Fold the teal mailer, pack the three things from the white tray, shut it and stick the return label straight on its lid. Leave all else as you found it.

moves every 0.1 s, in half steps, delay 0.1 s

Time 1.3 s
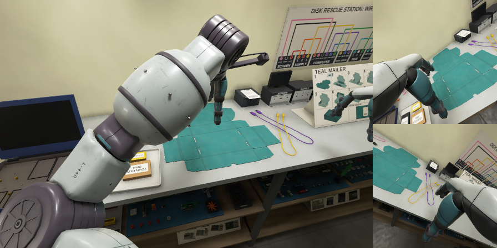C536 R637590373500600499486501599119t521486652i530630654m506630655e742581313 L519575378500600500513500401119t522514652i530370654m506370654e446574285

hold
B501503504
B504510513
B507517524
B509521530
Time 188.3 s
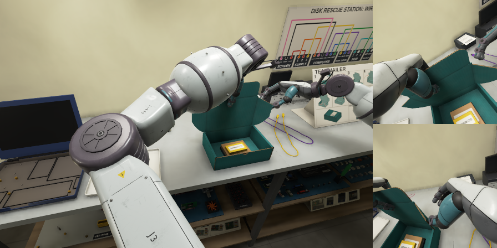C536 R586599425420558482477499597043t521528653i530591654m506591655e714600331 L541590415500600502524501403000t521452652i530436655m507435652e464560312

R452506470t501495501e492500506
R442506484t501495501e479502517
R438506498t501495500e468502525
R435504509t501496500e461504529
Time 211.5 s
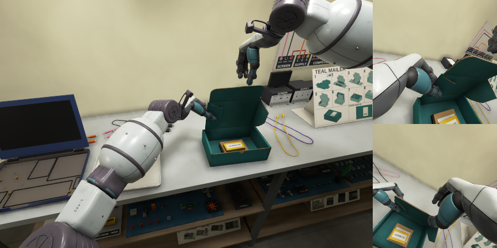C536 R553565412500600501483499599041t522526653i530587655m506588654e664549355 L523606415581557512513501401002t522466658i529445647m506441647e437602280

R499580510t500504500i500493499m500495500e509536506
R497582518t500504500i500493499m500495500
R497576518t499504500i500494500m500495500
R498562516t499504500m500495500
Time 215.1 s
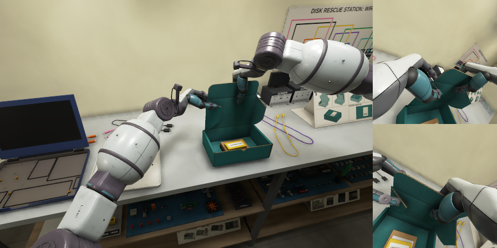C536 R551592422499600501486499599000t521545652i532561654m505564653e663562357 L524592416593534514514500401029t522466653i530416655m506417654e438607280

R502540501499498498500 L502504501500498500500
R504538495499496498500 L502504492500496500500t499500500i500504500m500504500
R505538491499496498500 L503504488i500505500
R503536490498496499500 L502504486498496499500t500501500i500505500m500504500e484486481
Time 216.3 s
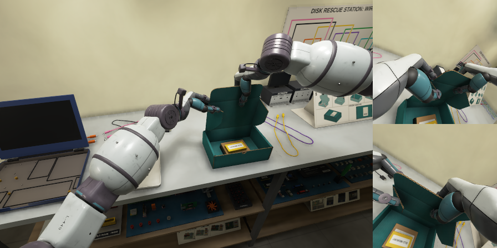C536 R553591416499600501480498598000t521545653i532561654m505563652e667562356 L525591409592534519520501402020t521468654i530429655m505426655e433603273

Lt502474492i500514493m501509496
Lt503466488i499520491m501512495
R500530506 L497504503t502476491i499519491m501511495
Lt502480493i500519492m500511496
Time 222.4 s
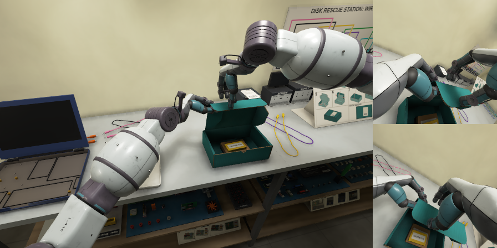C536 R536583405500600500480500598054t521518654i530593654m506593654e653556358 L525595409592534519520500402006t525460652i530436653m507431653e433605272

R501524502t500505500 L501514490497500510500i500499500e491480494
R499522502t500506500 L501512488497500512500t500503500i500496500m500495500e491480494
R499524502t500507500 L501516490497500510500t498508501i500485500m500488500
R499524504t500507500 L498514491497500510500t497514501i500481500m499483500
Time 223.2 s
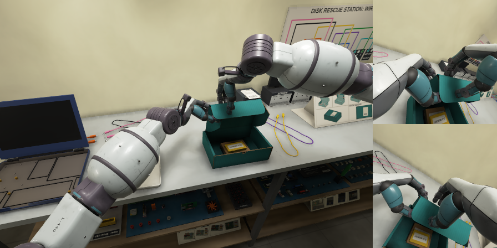C536 R536591405500600500480500598048t521524654i530593654m506593654e654560358 L524600405587546518520500402052t521481653i530408654m506407654e431600270

L495500495499500510500t500500501m500501501
Rt501501500 L488502492497500510500t501494501
Rt501500500 L470500488497500510500t501493500
L452500485498500508500t501494500
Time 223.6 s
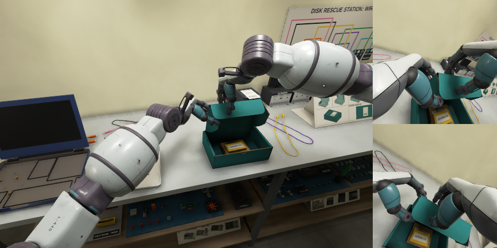C536 R536591405500600500480500598047t521525653i530593654m506593654e654560358 L523600404583552517520500402059t520486653i530407654m506407655e430598270

L445498483498500508500
Rt500499500 L454500485t500497500e487486474
L475500493t500497500
hold
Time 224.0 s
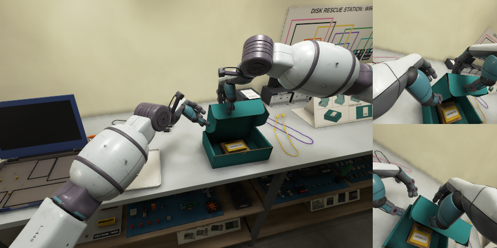C536 R536591405500600500480500598048t521524653i530593654m506593654e654560358 L513600400581557517521500402052t521480653i530407654m506407655e427596264

hold
hold
L482498514499502510500t500499500
L464500525499504520500
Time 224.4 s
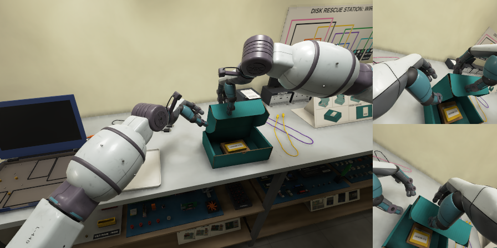C536 R536591405500600500480500598050t521523653i530593654m506593654e654560358 L512600400581557517520500402050t521478653i530407654m506407655e427595263

R499504504 L462506531501510525500
L475516531505520526500
Rt500501501 L486520527508526523500
L494522523511528522500
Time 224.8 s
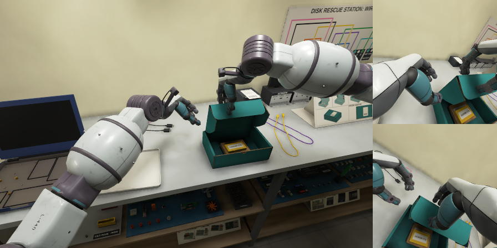C536 R536591405500600500480500598050t521523653i530593654m506593654e654560358 L505601405572569512513504401050t521477653i530407654m506407655e429594269

L496526522511530520500
L499524520513530520500
Rt501502500 L501524521513530520500
L499522520511530520500e523502537
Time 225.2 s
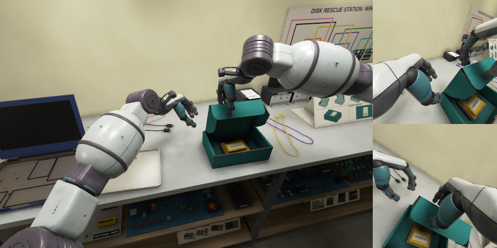C536 R536591405500600500480500598050t521522654i530593654m506593654e654560358 L504606409563578504490512401050t521477653i530407654m506407655e434597277

L499524520511530520500e524500540
Rt501502499 L499522518512530518500e525502538
L503524518510532517500
L505522518510532517500
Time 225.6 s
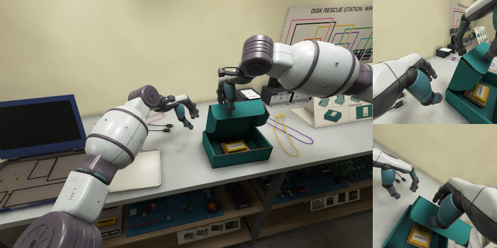C536 R536591405500600500480500598050t521523654i530593654m506593654e654560358 L503611413551586498467518407050t521477653i530407654m506407655e439597284

L512522518506534514500
L514520516505534514500
L521518516501536513500
L523516515499536510500
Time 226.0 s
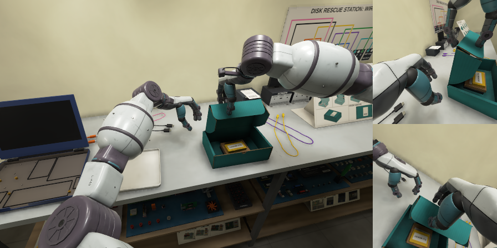C536 R536591405500600500480500598049t521523653i530593654m506593654e654560358 L505616416541591492444518419050t521477653i530407654m506407655e446598294

L525514513499536510500
L526514511497536510500
L528514512497538510500e562474561
L528514512497538510500
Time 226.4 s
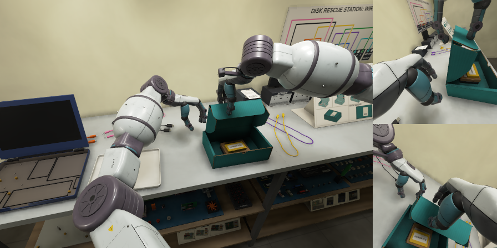C536 R536591405500600500480500598049t522523653i530593654m506593654e654560358 L509619418531593483424514436050t521477653i530407654m506407655e457596306

L528514512497536510500
L526514511497536510500
L528516512497536510500
L532516511497536510500
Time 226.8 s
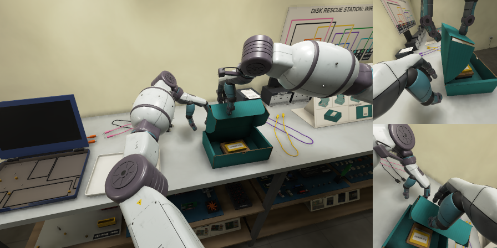C536 R536591405500600500480500598049t522523653i530593654m506593654e654560358 L514622420520595475409508459050t521477653i530407654m506407655e471591318

Rt500501500 L551518510497534510500
Rt500501501 L570522511499528510500
L581524506
L579522499499506504500e525508509
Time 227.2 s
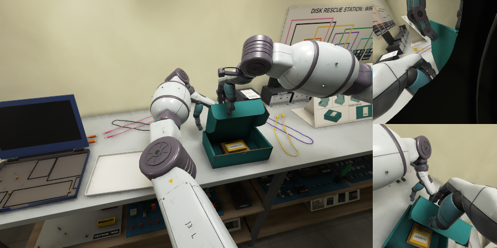C536 R536591405500600500480500598050t521523653i530593654m506593654e654560358 L524626422508595470402503481050t521477653i530407654m506407655e489587328

L550514491
L522504487
L503504490
L499502496
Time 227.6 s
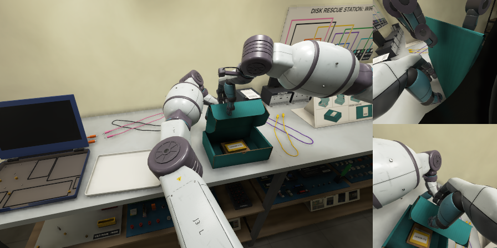C536 R536591405500600500480500598050t521522654i530593654m506593654e654560358 L535629421505595470401500484049t521477653i529407654m506407655e491589328

Rt500502499
L501502498
R500504500500500500500t500503499m500499500
R503506488496500499500t500501500i500496500m500496500
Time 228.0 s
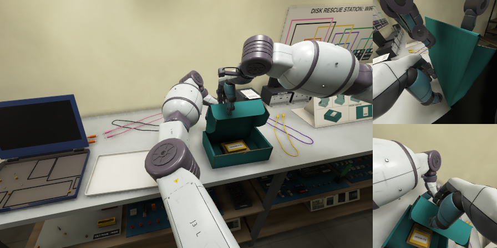C536 R536591405500600500480500598050t521523653i530593654m506593654e654560358 L535629420506595470401501483049t521477653i529408654m506407655e490590328

R508510477494502498500t500500501 Li501499501
R511516466t500499500e515498498
R511524459500502500500t500506499i500499500m500500499
R512530456508500502500m500501500 Li501499500
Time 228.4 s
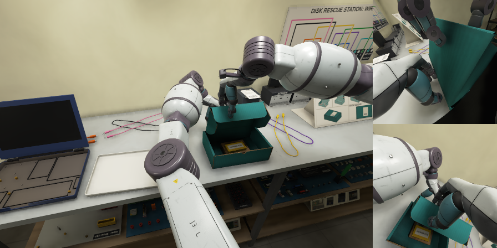C536 R537593400501600497481503598046t522523654i530589654m506589654e655560358 L535629420506595470401501483049t521477653i529407655m506407655e490590328

R510536457518500503500t500507499i500499500m500499500
R510540457526500503500
R508548457532500505500t500502501i500497500
R508554465532500505500e525524499
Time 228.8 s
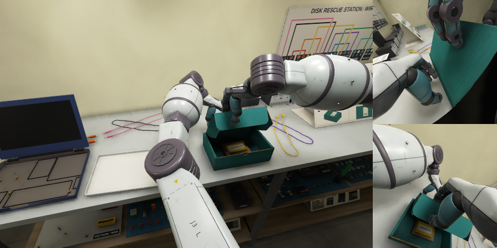C536 R539597392498600509481491598042t522529652i530591654m506592654e661562358 L535629420506595470401501483050t521477653i530406655m506407655e490590328

R505566474530500504500t501501500e515526500 Li499501500
R504576478528500504500
R503588480526500503500t501498501
R502594484520500501500
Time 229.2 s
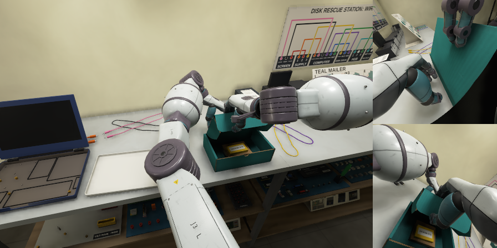C536 R540600387493594533483466592049t521536650i530605655m506606656e665564357 L535628419506595470401501483050t521477653i530407655m506407655e490590328

R501594490515500500500t501492505
R497508510498500499500i499473499m500473497e500500500 L498510508
R496504514494500498500
Rt501491505i499472499m500473497
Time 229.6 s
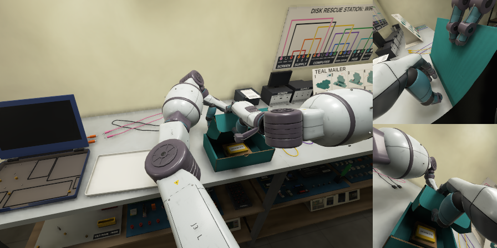C536 R541600384491590542483457589050t521543647i531613655m506614657e665566357 L535628419506595470401501483049t521477653i529407655m506407655e490590328

Rt502501501i499480498m500481496 L499498502
Rt502502501
Rt502503501i500479498m500480496
R498528506t502504500
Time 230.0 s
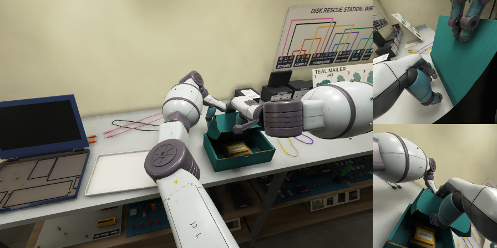C536 R540599385491591541483459589049t520535651i530604655m506605657e665565357 L535628419506595470401501483049t521477653i529407655m506407655e490590328

R498526506t502505500i500478497
R499524504
R498522501t502507500i499477497m500479496
R497520503
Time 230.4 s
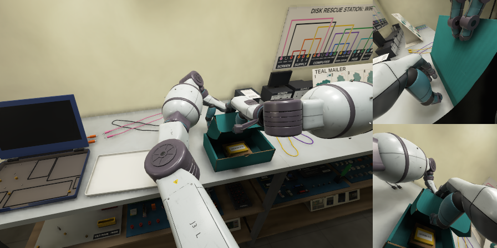C536 R540599386491591540483459590049t520534651i530603655m506605657e665565357 L535629420506595470401501483049t521477653i529407655m506407655e490590328

R499520504t503510499i499477497
R499520504
R499518504t503513498i500477497m501480495
R499516504
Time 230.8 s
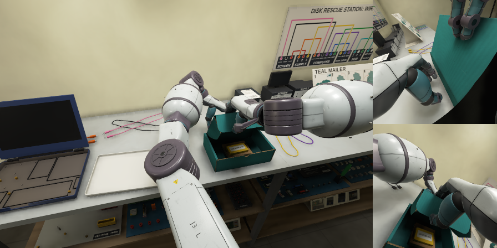C536 R540598386491591540483459590049t520533651i530601655m505603657e665565357 L535629420506595470401501483049t521477653i529407655m506407655e490590328

Rt503515497i500476496m501480495 L491500502t500502500i500498500m500498500
L464492503500498500500t500505500i500494500m500494500
Rt503517497i499475496m500480495 L435482501500494500500t500509500i500491500m500491500
Rt503518496 L416474498501486498500
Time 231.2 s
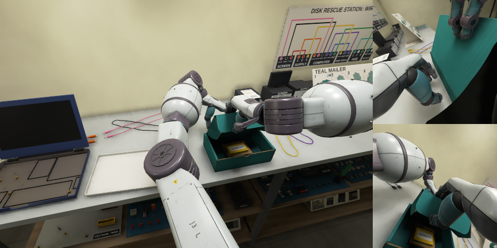C536 R540598386491591540483460590048t520532651i530600655m506602657e665564357 L533628420506595470401501483053t521479653i529405655m506405655e489589328

Rt503519496i499475496m500480495 L414470495501478496500
Rt503520495i500474495 L429474493500470492500e421504456
Rt503521495m501479495 L451478491501464490500
Rt504522495i500473495 L463482490503462490500
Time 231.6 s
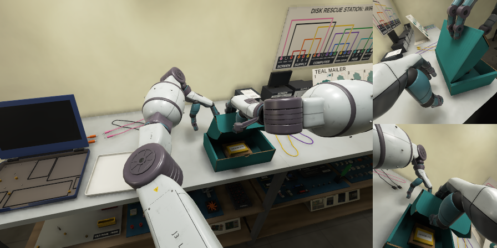C536 R540598386491591540483460590048t520532651i530600655m505601657e665564357 L517622419513595472405504469067t521486653i530398655m506398655e477589321

L468482489503462490500
Rt504524494i499472494m500478494 L468484489503462490500
L468484489503462490500
Rt504526493i499471494 L470484490503462490500e434512436
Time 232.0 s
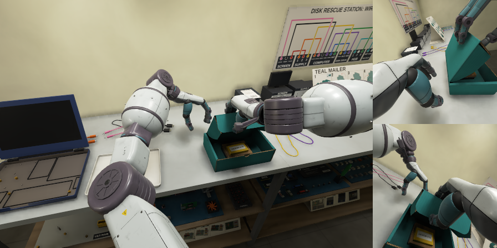C536 R540598386491591540483460590048t520532651i530599655m506601657e665564357 L510617416525594479417510445068t521486653i530398655m506398655e460593310

L470482488501462490500e437508433
L471484486501462488500e441510434
L473484484502462486500e444514433
L477482479502464484500e446512431
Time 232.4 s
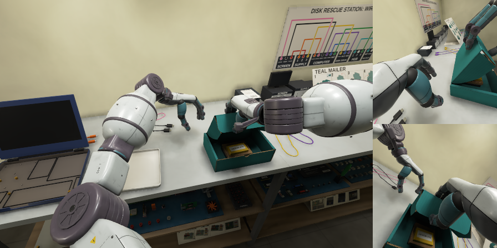C536 R540598386491591539483460590048t520532651i530599655m505601657e665564357 L505613414536593488436515425068t521486653i530398655m506398655e448595297

L483482472501466482500
L489480466500468477500
L494480461499470475500
L499480458497472472500
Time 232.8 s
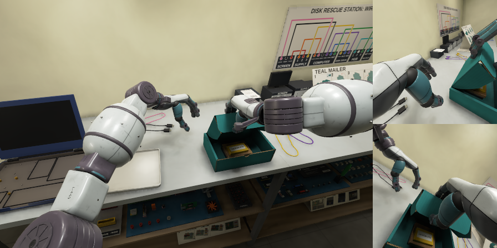C536 R540598386491592539483460590048t520532651i530599655m505601657e665564357 L502608409549587499459522412068t521486653i530398655m506398655e437597282

L504480455498474470500
L506482454498474468500e463502423
L509484453498474468500
L509482453498476470500
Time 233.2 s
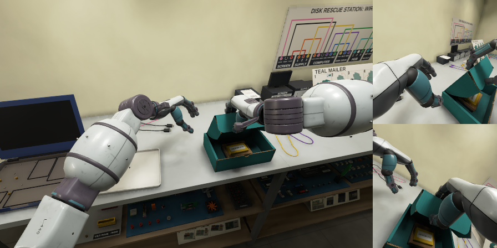C536 R540598386491592539483460590048t520532651i530599655m505601657e665564357 L503603399564576509482527405068t521486653i530398655m506398655e429599266

L509480453498476470500
L508482455498474468500
L514484456498474470500
L528484460499478473500
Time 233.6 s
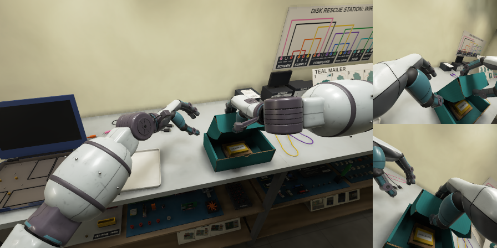C536 R540598386491592539483460590048t520532651i530599655m505601657e665564357 L506598390576561522506527404068t521486653i530398655m506398655e423597250

L539486469498482477500
L546494490500490485500
L540500505
L525504509
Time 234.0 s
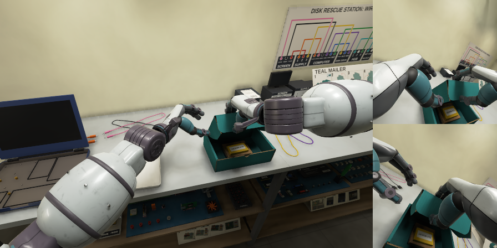C536 R540598386491591540483460590048t520532651i530599655m505601657e665564357 L513594384581549532522525406068t521486653i530398655m506398655e420595243

R498520506
hold
hold
L524502511498500499500t500495500i500502500m500503500e505498520
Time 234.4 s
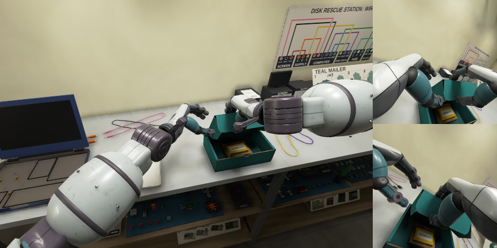C536 R540598386491592539483460590048t520532651i530599655m505601657e665564357 L516594384581549532522525406068t521486653i530398655m506398655e421596246

L547500519t500492500i500505500m500506500
L562498523496502499500t500489500i500509500m500509500
L556500522t500495500i500510500
L536500514t500497500i500505500m500506500
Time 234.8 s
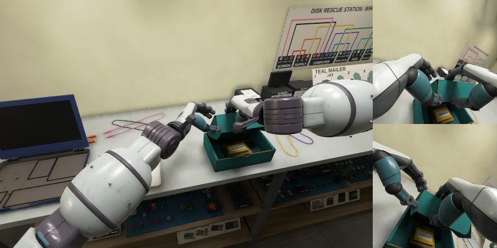C536 R540598386491592539483460590048t520532651i530599655m505601657e665564357 L524594387582549531522523405055t521479653i529403655m506404655e423597252

Lt500497500i500505500m500505500
Lt500502500i500502500m500501500
Lt500495499i500506499m500501499
Lt501488498i500509498m500503499
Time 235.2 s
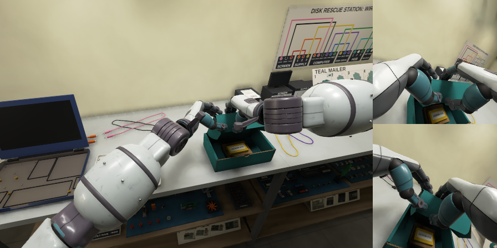C536 R540598386491592539483460590048t520532651i530599655m505601657e665564357 L529594388582549530522523405045t521476653i529410655m506410655e425599256

Lt501481496i500512497m500507498
Lt501486497
Lt498504501i500492502m500498501
R498508501t503520496i500474496m501480495 Li501490502
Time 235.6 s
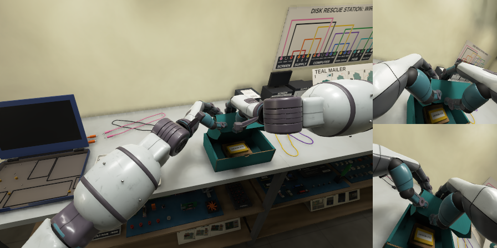C536 R540598386491592539483460590048t520532651i530599655m505601657e665564357 L529594388582549530521523405031t523468652i529419653m506413654e425599256

R498490501t503514498i500478497m501482496 Lt497506502i501490502m500497501
R501466502506500502500t502511498i500482497m501484496e505480497 Lt497504501i500498500m500499500
R507442504505500504500t502508499i499487498m500488497e514468494
R533434509499502512500t501507499i499493499m500494498 Lt494500500
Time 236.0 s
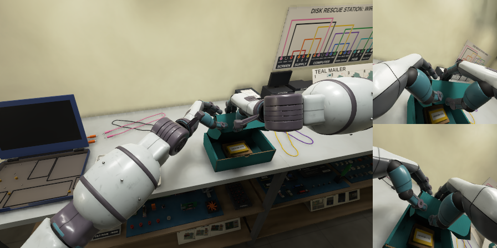C536 R540595386492592539483460590047t521527653i530594655m506595656e665563357 L528593388582549530522522405044t525475654i530409655m506411655e425599256

R568446518492504523500t499507499i500495499m500496499 Li500501500m500501500
R598476529484506529500t499494500i500503500m500502500e624530465 L503504505498498501500t493497499
R606496537481506532500t499490501i500506500m500504500e632538455 L503498511492498500500
R596502535481504530500t500492501i500505501 L500496515487500501500t496496499m500502500
